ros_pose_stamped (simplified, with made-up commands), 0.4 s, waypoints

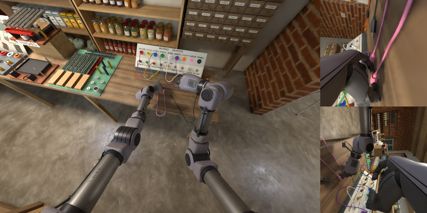R 615 -131 1061, 74 1 -67, 11 99 13, 12, tips 16 27 109, 23 66 110, 5 43 74, -11 40 66, -27 38 60. L 766 23 825, 74 7 -66, -22 97 -14, 10, tips 15 -28 109, 22 -64 109, 5 -43 74, -11 -40 66, -27 -38 59. Base. Head 0 63. Camera 223 0 1538, 46 0 -89, 0 -100 0
right_pose: {position: {x: 0.6145, y: -0.1312, z: 1.0610}, orientation: {x: 0.076, y: 0.911, z: 0.037, w: 0.405}}
right_gripper: {position: 0.0123}
right_thumb: {thumb_x: 0.0156, thumb_y: 0.0273, thumb_z: 0.1085}
right_index: {index_x: 0.0226, index_y: 0.0657, index_z: 0.1097}
right_middle: {middle_x: 0.0050, middle_y: 0.0435, middle_z: 0.0740}
right_ring: {ring_x: -0.0113, ring_y: 0.0403, ring_z: 0.0660}
right_little: {little_x: -0.0270, little_y: 0.0377, little_z: 0.0597}
left_pose: {position: {x: 0.7657, y: 0.0225, z: 0.8246}, orientation: {x: -0.128, y: 0.903, z: -0.019, w: 0.410}}
left_gripper: {position: 0.0104}
left_thumb: {thumb_x: 0.0153, thumb_y: -0.0284, thumb_z: 0.1085}
left_index: {index_x: 0.0224, index_y: -0.0642, index_z: 0.1094}
left_middle: {middle_x: 0.0050, middle_y: -0.0434, middle_z: 0.0744}
left_ring: {ring_x: -0.0113, ring_y: -0.0402, ring_z: 0.0660}
left_little: {little_x: -0.0270, little_y: -0.0375, little_z: 0.0594}
base: {forward: 0.0000, left: 0.0000, turn_left: 0.000}
head: {pan: -0.001, tilt: 1.099}

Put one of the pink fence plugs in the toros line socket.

right_pose: {position: {x: 0.6142, y: -0.1312, z: 1.0609}, orientation: {x: 0.077, y: 0.911, z: 0.040, w: 0.402}}
right_gripper: {position: 0.0136}
right_thumb: {thumb_x: 0.0155, thumb_y: 0.0273, thumb_z: 0.1085}
right_index: {index_x: 0.0226, index_y: 0.0658, index_z: 0.1090}
right_middle: {middle_x: 0.0050, middle_y: 0.0435, middle_z: 0.0741}
right_ring: {ring_x: -0.0115, ring_y: 0.0403, ring_z: 0.0655}
right_little: {little_x: -0.0271, little_y: 0.0377, little_z: 0.0600}
left_pose: {position: {x: 0.7646, y: 0.0214, z: 0.8235}, orientation: {x: -0.132, y: 0.904, z: -0.016, w: 0.406}}
left_gripper: {position: 0.0025}
left_thumb: {thumb_x: 0.0153, thumb_y: -0.0321, thumb_z: 0.1084}
left_index: {index_x: 0.0216, index_y: -0.0580, index_z: 0.1094}
left_middle: {middle_x: 0.0050, middle_y: -0.0431, middle_z: 0.0737}
left_ring: {ring_x: -0.0115, ring_y: -0.0401, ring_z: 0.0661}
left_little: {little_x: -0.0273, little_y: -0.0375, little_z: 0.0594}
base: {forward: 0.0001, left: -0.0001, turn_left: 0.000}
head: {pan: 0.002, tilt: 1.100}
